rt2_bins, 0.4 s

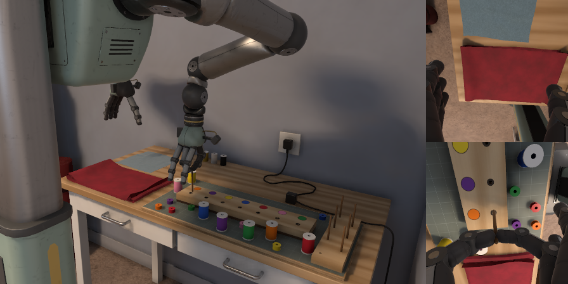R 391 -60 113, -4 -1 -100, -100 -2 4, 0, tips 0 -11 128, 23 78 145, 0 6 131, -23 78 145. L 480 319 213, 0 0 -100, 0 -100 0, 126, tips 0 76 145, 23 -74 147, 0 -74 147, -23 -74 147. Base. Camera -423 -632 501, 82 50 -28, 53 -85 3

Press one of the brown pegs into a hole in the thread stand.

0 129 134 123 128 128 128 255 128 128 128 128 128 128 128 128 128 128 128 128 128 128 128 128 128 128 0 128 128 128 128 128 128 128 128 128 128 128 128 128 128 128
